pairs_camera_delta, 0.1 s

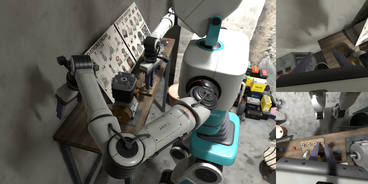R 62 -34 1207, 0 76 65, -57 53 -62, 23. L -262 61 845, -36 54 76, 54 -54 64, 93. Base. Camera 824, 0 -76 -65

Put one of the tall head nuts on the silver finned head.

R: position x=-1 y=+4 z=+3 rotation rx=+0.0 ry=+0.0 rz=+0.1 | L: position x=+0 y=+0 z=+0 | base forward=+0 left=+0 turn_left=+0.0
